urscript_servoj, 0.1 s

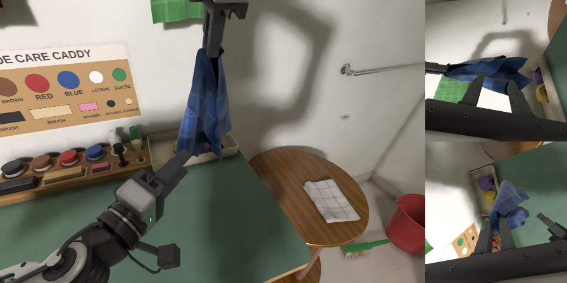R joints 129 23 -100 80 109 -87 -43, 509 -79 1183, 37 5 -93, -92 -15 -37, 13. L joints 39 44 -74 134 -38 -40 -25, 409 -7 1001, 74 -67 8, 25 17 -95, 44. Torso joints 378. Base. Head -10 37. Camera 126 -15 1265, 79 -14 -60, -17 -99 0
servoj([2.2591, 0.3947, -1.7503, 1.4013, 1.8940, -1.5207, -0.7452]) # right
rq_move(225) # right
servoj([0.6827, 0.7613, -1.2907, 2.3341, -0.6556, -0.6951, -0.4317]) # left
rq_move(152) # left
set_torso([0.378])
set_base([0.000, 0.000, 0.0000])
set_head([-0.1730, 0.6449])

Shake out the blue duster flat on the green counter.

rq_move(231) # right
servoj([0.6829, 0.7618, -1.2901, 2.3339, -0.6538, -0.6933, -0.4294]) # left
set_head([-0.1728, 0.6434])
